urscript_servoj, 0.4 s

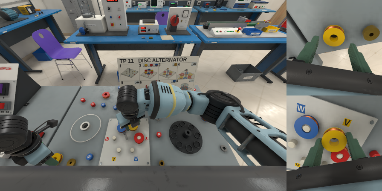R joints 95 6 -84 101 71 -97 63, 385 51 53, -1 0 -100, 50 -86 0, 47. L joints 112 91 -109 142 75 -85 23, 248 383 46, -15 9 -98, -50 -87 0, 62. Torso joints 415. Base. Head 0 50. Camera 187 0 517, 64 0 -77, 0 -100 0
servoj([1.6613, 0.1008, -1.4713, 1.7665, 1.2348, -1.6962, 1.0993]) # right
rq_move(146) # right
servoj([1.9481, 1.5937, -1.9097, 2.4865, 1.3093, -1.4868, 0.3998]) # left
rq_move(112) # left
set_torso([0.415])
set_base([0.000, 0.000, 0.0000])
set_head([0.0000, 0.8713])

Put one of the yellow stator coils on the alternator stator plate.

servoj([1.6448, 0.1015, -1.4859, 1.7536, 1.2146, -1.6791, 1.0890]) # right
rq_move(170) # right
servoj([1.8877, 1.5609, -1.9464, 2.4481, 1.2389, -1.4177, 0.4128]) # left
